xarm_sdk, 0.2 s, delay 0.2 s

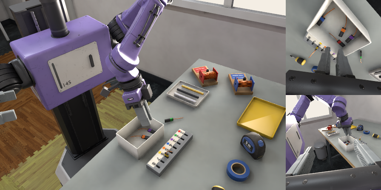R 298 -266 1037, 26 96 -13, 96 -25 9, 94. L 494 44 903, 34 5 -94, -61 77 -18, 18. Camera 917 -266 1452, -62 45 -65, 64 77 -7
right.set_servo_cartesian([297.8, -266.5, 1037.1, 144.9, -81.0, 110.3])
right.set_gripper_position(850)
left.set_servo_cartesian([494.5, 43.9, 903.1, -169.4, 17.2, -138.4])
left.set_gripper_position(158)

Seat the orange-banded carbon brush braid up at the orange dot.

right.set_servo_cartesian([297.8, -266.2, 1037.2, 144.3, -81.0, 110.9])
left.set_servo_cartesian([477.5, 37.7, 891.0, -179.7, 24.0, -150.2])
